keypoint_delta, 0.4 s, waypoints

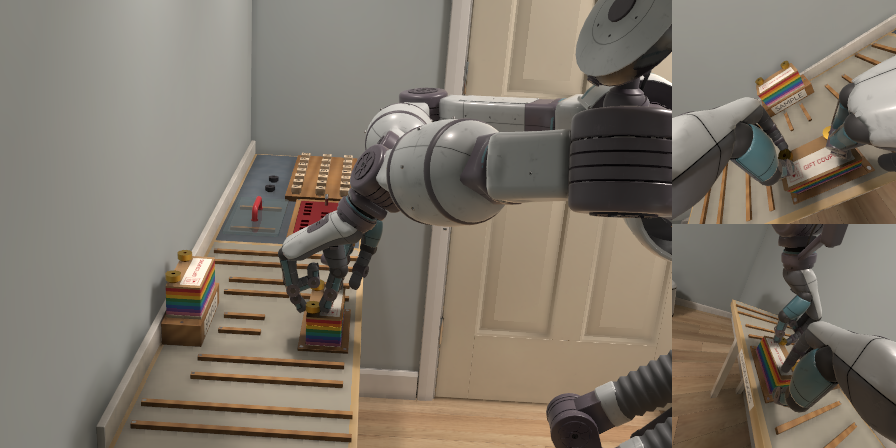R 46 612 1370, -14 96 -24, -59 -28 -75, 16, tips 22 32 153, 23 84 155, 9 54 93. L -13 606 1260, 5 100 4, 100 -5 -1, 8, tips 22 -37 153, 24 -76 155, 9 -55 79. Base. Camera 681, 2 35 94, 100 -4 0

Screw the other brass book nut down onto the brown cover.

R499505499499498499504502506t500500500i500498500m500500500 L498501502493500494509500501t504473491i504527489m500500500 B500500500
